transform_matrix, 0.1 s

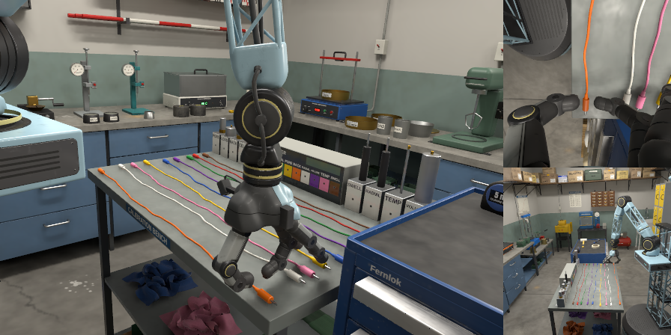R 341 -345 876, 3 0 -100, 98 -17 3, 22, tips 0 -24 158, 30 125 157, 0 21 160, -30 125 157. Base. Camera -106 -686 1242, 74 61 -29, 65 -76 6
matrix: 0.174 0.984 0.030 0.341 0.985 -0.174 -0.002 -0.345 0.003 0.030 -1.000 0.876; gripper: 0.022; thumb: 0.000 -0.024 0.158; index: 0.030 0.125 0.157; middle: 0.000 0.021 0.160; ring: -0.030 0.125 0.157
base: 0.000 0.000 0.000

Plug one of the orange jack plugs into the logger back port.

matrix: 0.170 0.985 0.029 0.340 0.985 -0.170 -0.005 -0.344 0.000 0.029 -1.000 0.874; gripper: 0.023
base: 0.000 0.000 -0.001
